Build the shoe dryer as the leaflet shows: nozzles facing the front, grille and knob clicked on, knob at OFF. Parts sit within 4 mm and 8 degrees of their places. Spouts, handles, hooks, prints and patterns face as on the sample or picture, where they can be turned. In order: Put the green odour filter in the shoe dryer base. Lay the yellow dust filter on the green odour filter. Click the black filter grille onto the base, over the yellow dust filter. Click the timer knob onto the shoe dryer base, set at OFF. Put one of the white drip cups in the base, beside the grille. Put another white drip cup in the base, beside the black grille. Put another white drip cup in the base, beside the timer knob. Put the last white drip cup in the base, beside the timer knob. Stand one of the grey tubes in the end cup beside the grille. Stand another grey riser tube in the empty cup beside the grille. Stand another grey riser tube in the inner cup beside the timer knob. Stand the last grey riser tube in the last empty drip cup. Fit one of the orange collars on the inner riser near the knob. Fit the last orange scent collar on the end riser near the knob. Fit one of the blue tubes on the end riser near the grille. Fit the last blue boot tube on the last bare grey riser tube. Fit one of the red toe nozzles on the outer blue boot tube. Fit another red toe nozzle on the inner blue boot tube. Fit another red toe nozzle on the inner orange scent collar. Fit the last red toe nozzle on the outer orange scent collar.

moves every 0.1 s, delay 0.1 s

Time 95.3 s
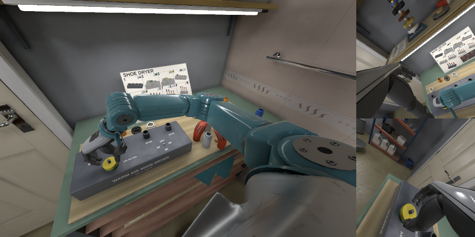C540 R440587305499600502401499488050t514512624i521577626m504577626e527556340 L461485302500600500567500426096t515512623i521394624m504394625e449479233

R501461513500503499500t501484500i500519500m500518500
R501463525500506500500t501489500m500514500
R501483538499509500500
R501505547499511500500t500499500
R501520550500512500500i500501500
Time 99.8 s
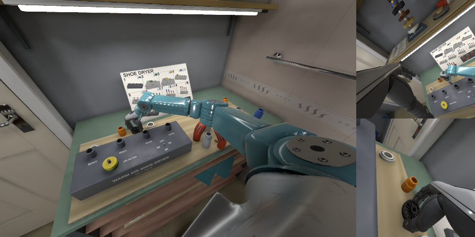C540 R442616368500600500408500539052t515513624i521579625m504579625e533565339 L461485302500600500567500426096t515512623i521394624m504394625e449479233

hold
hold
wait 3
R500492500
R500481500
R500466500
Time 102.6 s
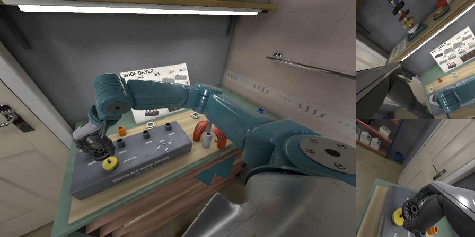C540 R440578306500600500401500511051t515513624i521579625m504579626e524551340 L461485302500600500567500426096t515512623i521394624m504394625e449479233

R500506499501499500500
R501513499502499500500
R501518499502499500500
R501518499502499501500
R501515499
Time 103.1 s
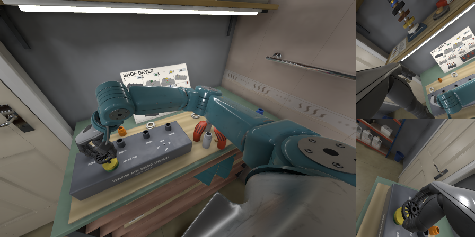C540 R440583305499600502400499509051t516512624i521579625m504578625e525554339 L461485302500600500567500426096t515512623i521394624m504394625e449479233

R500511500
R500507500
R500507500
R500508500
R500510500
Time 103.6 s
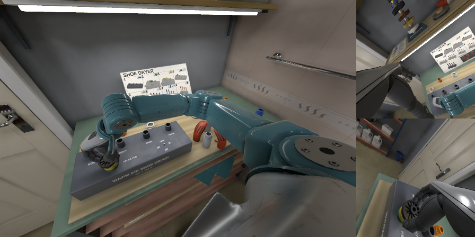C540 R440588305499600503400499509051t516512624i521579625m504578625e526557339 L461485302500600500567500426096t515512623i521394624m504394625e449479233

R500509500
R500505500
hold
hold
hold
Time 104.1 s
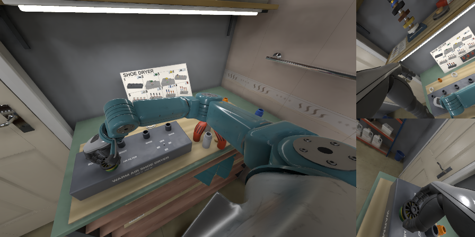C540 R440591305499600503400499509051t515513624i521579625m504579625e526558339 L461485302500600500567500426096t515512623i521394624m504394625e449479233

R500501499t501509499i500494499m500496499
R500502499t501518497i500488498m500493498
R501504499t502529494i499482496m500489497
R501505500t502531493i499481496
R500506500t503531493i499480496m501488497
R500508500
R501509500
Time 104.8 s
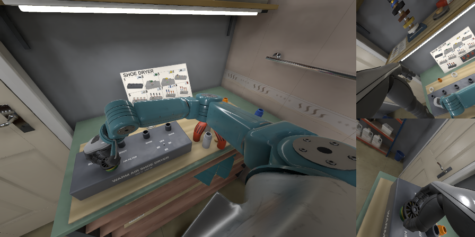C540 R440592306498600503400498509049t515514624i521577625m504578624e526559339 L461485302500600500567500426096t515512623i521394624m504394625e449479233

R501511500
R501513500
R501515500
hold
hold
R501506500t502524496i500485498m500492499
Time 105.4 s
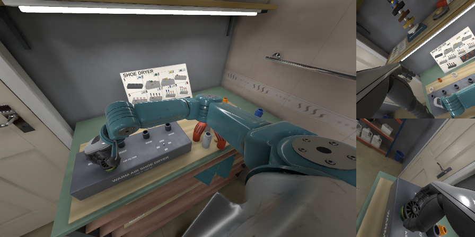C540 R439593306498600503400497509048t515514624i521577625m504578624e526560339 L461485302500600500567500426096t515512623i521394624m504394625e448479233

R501499500t500508500i500495500m500497500
R501499500t500499500i500501500m500500499
Rt500499500m500501500
R501500500t500498500i500501500m500501500
R500498500t500498500i500501500m500502500
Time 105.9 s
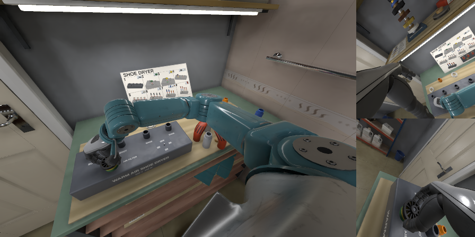C540 R440592305499600503400499509052t515512624i521580625m504580624e527559339 L461485302500600500567500426096t515512623i521394624m504394625e449479233

R500492500t500494500i500505500m500505500
R501484500t500492500i500510500m501510500e498488503
R503473502500502500500t500494500i500508500m501507500
R509465506500504500500i500504500
R523464516499509500500
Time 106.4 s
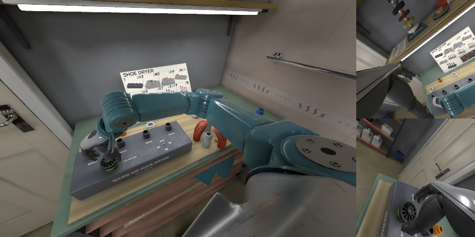C540 R441585306499600503400499510068t515505624i521588625m504589625e526554340 L461484302500600500567500426096t515512623i521394624m504394625e449479233

R538470526498514501500 L500500500
R548484533496518502500
R553497536496520502500m500500501
R556505537495521502500e571498497
R556506537494521503500e577495490
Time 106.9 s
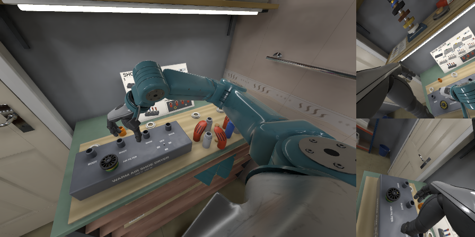C540 R464573321496600498408497539070t515504624i521589625m505589625e556549343 L461484302500600500567500426096t515512623i521394624m504394625e449479232

R556506536494520504500e577492481
R556506536495520504500e575488473
R556506537496521505500e571481464
R556506537496521505500
R556506537496521504500
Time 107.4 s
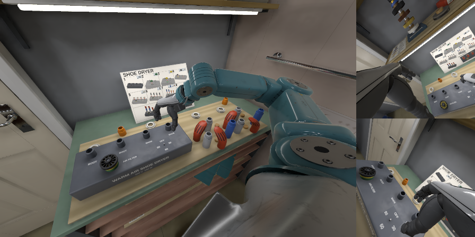C540 R491576339486599492428495569070t515504624i521589625m505589626e588543331 L461484302500600500567500426096t515512623i521394624m504394625e449479232

R556506537497521504500
R556506537498521503500e534477458
R556506536499521502500e524483464
R556506536499521500500e517487471
R556506536499521498500
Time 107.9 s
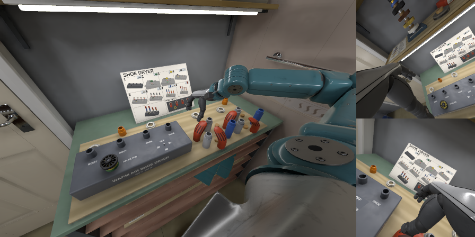C540 R521579359476597495460495591070t515504624i521589625m505589626e610530309 L461484302500600500567500426096t515512623i521394624m504394625e449479233

R555506536499521497500
R554505536500521496500
R554505536499520495500
R554506536498520494500
R553506536498521493500e497504508
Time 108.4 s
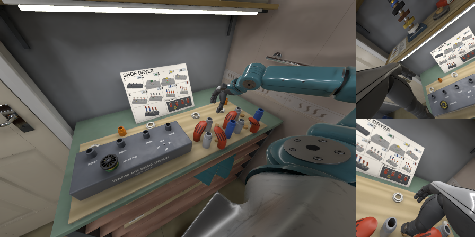C540 R551582378480598501497498600070t515504624i521589625m505589626e613526302 L461484302500600500567500426096t515512623i521394624m504394625e449479233

R553506536498521493500e495507512
R553505536498521493500e492509517
R553506537498521493500
R553507537498521494500
R551511535498520494500
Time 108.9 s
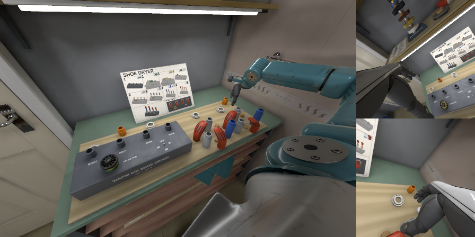C540 R584586400493600502539501592070t515504624i521589625m505589626e608530311 L461484302500600500567500426096t515512623i521394624m504394625e449479233

R544519530498517495500
R534527525499513497500
R522531517500509498500
R511531509500505498500
R504524504
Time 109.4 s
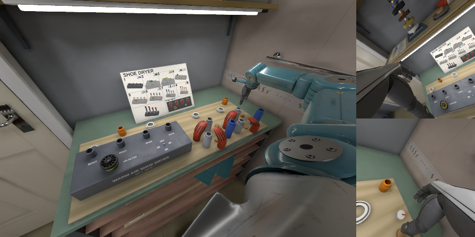C540 R603596412499600500560501580070t515504624i521589625m505589626e601538321 L461484302500600500567500426096t515512623i521394624m504394625e449479232

R500516502
R500509500t500501500
hold
R499500500
hold
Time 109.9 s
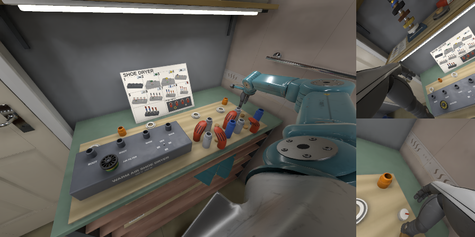C540 R604604413500600500562500579069t515505624i521589625m505589626e599540323 L461484302500600500567500426096t515512623i521394624m504394625e449479233

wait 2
R499507500t500506500i500495500m500495500
R499514500
R499519500i500495500m500495500
R500519500t500505500i500495500m500495500
R500515500t500504500i500495500m500495500
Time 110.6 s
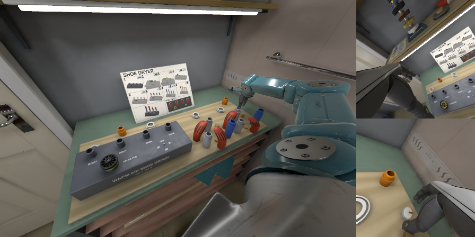C540 R603610413500600500561500579059t515510624i521584625m505584626e598542324 L461484302500600500567500426096t515512623i521394624m504394625e449479232

R500510500t500504500i500495500m500495499
R500505500t500504500i500495500m500494499
Rt500504500i500495500m499495500
Rt500504500i500495500m499496500
R500500500t500504500i500495500m500496500
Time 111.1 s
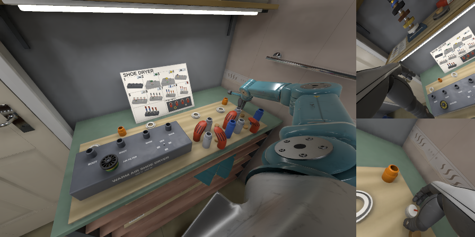C540 R603614413500600500561500579046t515516624i521577625m504577625e597543324 L461484302500600500567500426096t515512623i521394624m504394625e449479233

Rt500504500i500495500m500495500
Rt500504500i500495500m500495500
Rt500504500i500495500m500495500
Rt500504500i500495500m500495500
Rt500504500i500495500m500495500
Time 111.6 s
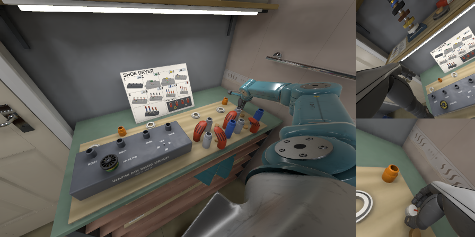C540 R603614413500600500561500579033t515521624i521569625m504570625e597543324 L461484302500600500567500426096t515512623i521394624m504394625e449479233

Rt500504500i500495500m500495500
Rt500504500i500495500m500495500
Rt500499500i501500500m500495500
Rt500503499i500498499m500500499
Rt500507499i500497499m500500499
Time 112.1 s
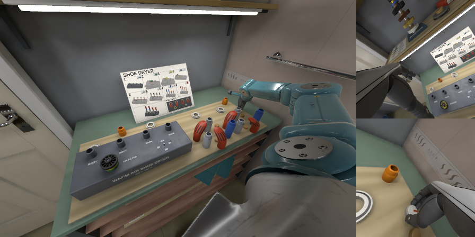C540 R603614413500600500561500579025t515524625i521564626m504564626e597543324 L461484302500600500567500426096t515512623i521394624m504394625e449479233

hold
Rt500506499m500499500
R500499500i500496499
R500491500m500498499
R500480500
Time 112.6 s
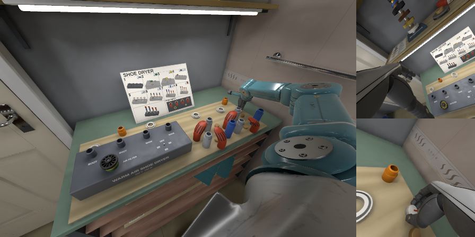C540 R603613413500600500561500579024t515525624i521564625m504565625e597543324 L461484302500600500567500426096t515512623i521394624m504394625e449479233

R499467499
R496458497500498500500
R486452490500493500500
R474452482500486500500
R461465472500479500500e520480473
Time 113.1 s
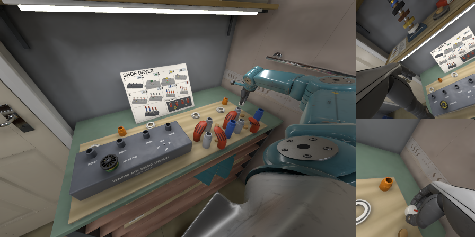C540 R601595411500600500558500582024t515525624i521564625m504565625e602537320 L461484302500600500567500426096t515512623i521394624m504394625e449479232

R451482465500473500500t501506499e518483474
R447494461499471501500e515485475
R446498461499470501500e511488480
R444500460499470501500e508492484
R444500460499470501500
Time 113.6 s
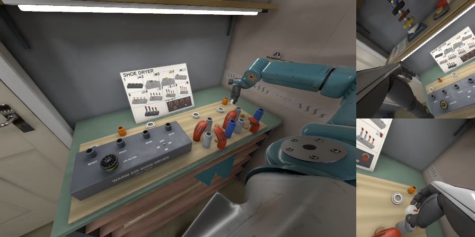C540 R576585394501600501514499599024t515525624i521564625m504565625e610528307 L461485302500600500567500426096t515512623i521394624m504394625e449479233

R445500460499470501500
R445499461499470501500
R444499461499470501500
R444499461499470501500
R445499461499470501500e494510513
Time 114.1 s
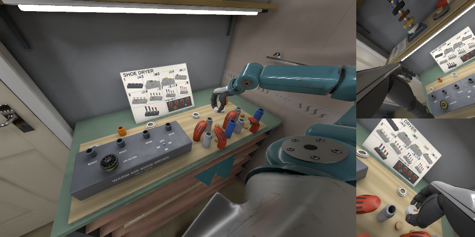C540 R547584372500600501460499592024t515525624i521564625m504565625e612526304 L461484302500600500567500426096t515512623i521394624m504394625e449479233

R445500460499470500500
R445499461499470500500
R445499461499470501500
R445499461499471501500
R447499462500471501500
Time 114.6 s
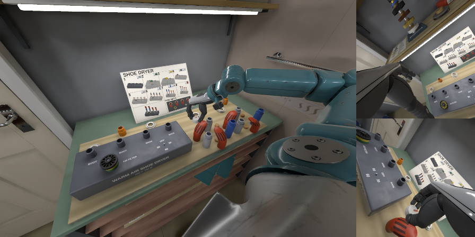C540 R517583351500600500418500557024t515525624i521564625m504565625e606532314 L461484302500600500567500426096t515512623i521394624m504394625e449479233

R451498465500473501500
R456498469500476500500
R464499474499481500500e465518525
R471499479499485501500
R480499485500489501500
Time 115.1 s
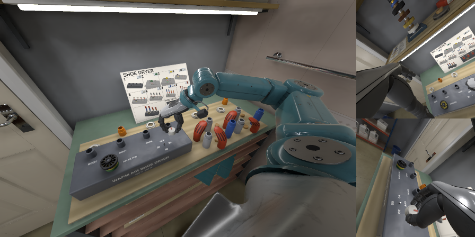C540 R491582332500600500401500511024t515525624i521564625m504565625e585546333 L461484302500600500567500426096t515512623i521394624m504394625e449479232

R487500490500492500500
R493500496
hold
R500500500
hold
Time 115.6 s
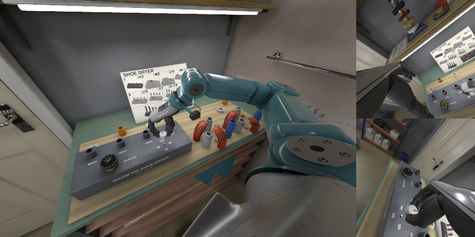C540 R486582329500600500400500501024t515525624i521564625m504565625e580548336 L461484302500600500567500426096t515512623i521394624m504394625e449479233

R500501500
R500507500499501501500
R500513500
R501517500499501500500
R500518499499501500500
R500515500499501501500
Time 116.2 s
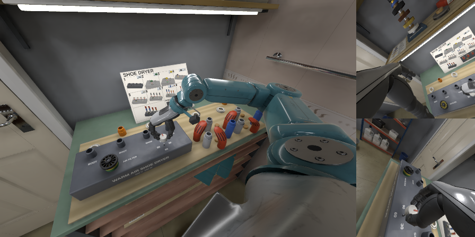C540 R486587329499600499400499502024t515525624i521564625m504565625e581549335 L461484302500600500567500426096t515512623i521394624m504394625e449479233

R500510500
R500508500
R500507500
R500506500
R500506500
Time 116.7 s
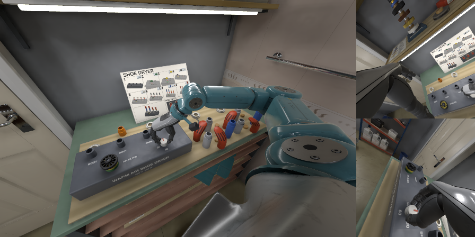C540 R486593328498600498400499503024t515525624i521564625m504565625e582551334 L461484302500600500567500426096t515512623i521394624m504394625e449479233

R500505500
R500503500
R500502500
hold
hold
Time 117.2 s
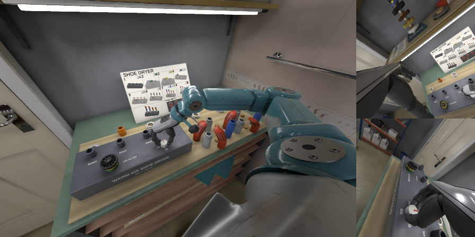C540 R486595328498600498400498503024t515525624i521564625m504565625e582551334 L461484302500600500567500426096t515512623i521394624m504394625e449479233

R500501500500497500500t501508498i499494498
R500501500500494500500t502518495i499488496m501495499
R500503500500495500500t503527491i499482494m501491498
R500505500t503529490i499481493m501491497
R500506500i499481493m500490497
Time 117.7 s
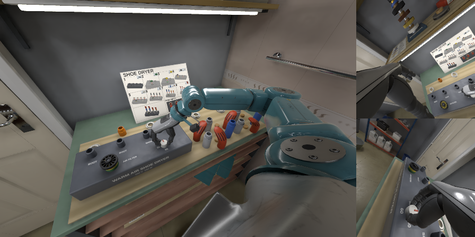C540 R486595328498600498400498497022t516527624i521562625m504564625e582551334 L461484302500600500567500426096t515512623i521394624m504394625e449479233

R500509500
R500511500
R500512501
R500514501
R501516501
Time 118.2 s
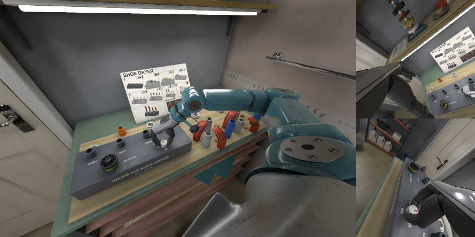C540 R485596329498600498400498497021t515526624i522561625m504563625e582552334 L461484302500600500567500426096t515512623i521394624m504394625e449479233

hold
hold
R501507501t502523493i499487495m501493497
R501499500t501508498i499496498m500498499
R500498500t500499500i500501500m500500499
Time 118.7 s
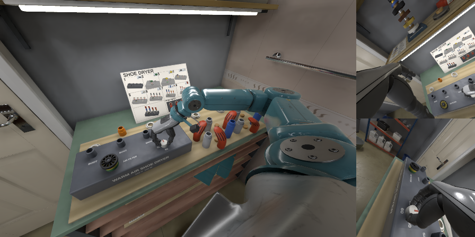C540 R486596329498600498400498497021t516526624i522561625m504563625e582552334 L461484302500600500567500426096t515512623i521394624m504394625e449479233

R500499500t500498500m500501500
Rt500498500i500501500m500501500
R500498500t500498500i500501500m500502500
R500492500t500495500i500506500m500507500
R500485501t500491500i500513500m500513500
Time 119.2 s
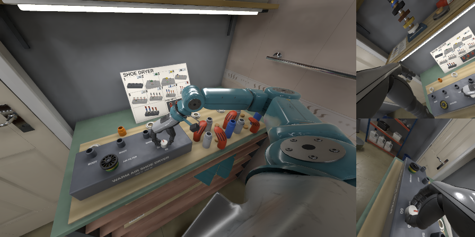C540 R486595328499600498400499497027t515523624i522564625m504566625e582552334 L461484302500600500567500426096t515512623i521394624m504394625e449479232

R499475503t500487500i499518500m500516500
R496468508t500484500i499519500m500517500
R488470521500501499500t500482500i499519500m500518500
R481478535501502499500i500515500m500514500
R477492543501502500500i500509500e472501511
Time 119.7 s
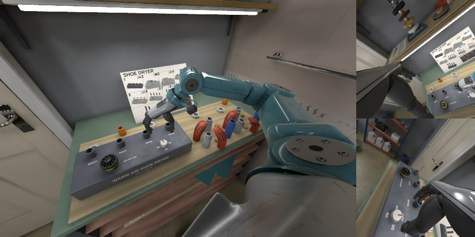C540 R482581335499600498400499498073t515502624i521590625m504590625e578550337 L461484302500600500567500426096t515512623i521394624m504394625e449479233

R476505546501502500500
R476512548501503500500
R475514548501503500500
R475516547501503500500
R476519544
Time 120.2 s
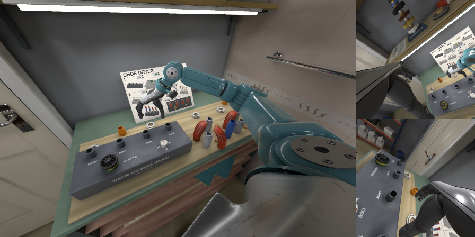C540 R468585362500600498400500503084t515497624i521596625m504595625e558553342 L461484302500600500567500426096t515512623i521394624m504394625e449479232

R480527538502502500500
R484533531502502500500
R490535521
R495532511
R498525505
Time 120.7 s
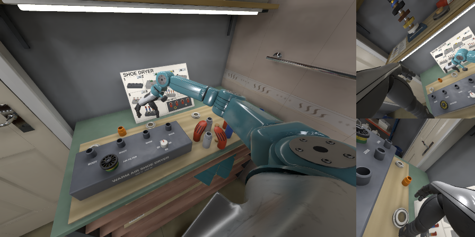C540 R461599376500600499400500505084t515497624i521596625m504595625e546558342 L461484302500600500567500426096t515512623i521394624m504394625e449479232

R499517502501501500500
R500508500
hold
hold
hold
R500507500t500506500i500494500m501495500
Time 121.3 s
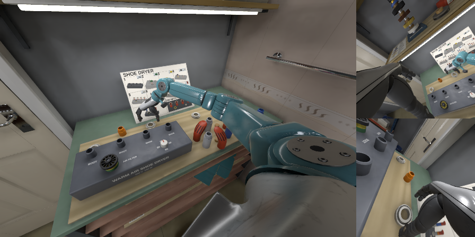C540 R460605377500600500400500506084t515497624i521596625m504595625e545561341 L461484302500600500567500426096t515512623i521394624m504394625e449479233

R500514500
R500519500t500506500m500495500e499504499
R500519500t500506500i500494500m500495500
R500515500t500506500i500494500m500495500
R500510500t500506500i500494500m500495500
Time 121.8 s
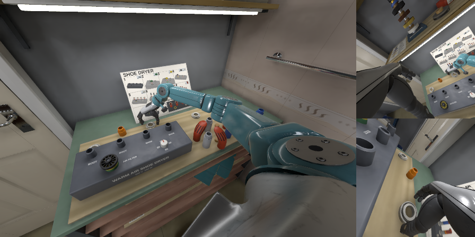C540 R460612377500600500400500506071t515504624i521590625m504590625e545563340 L461484302500600500567500426096t515512623i521394624m504394625e449479233

R500505500t500505500i500494500m500495500
Rt500505500i500495500m500495500
Rt500505500i500495500m500495500
Rt500504500i500495500m500495500
Rt500504500i500495500m500495500
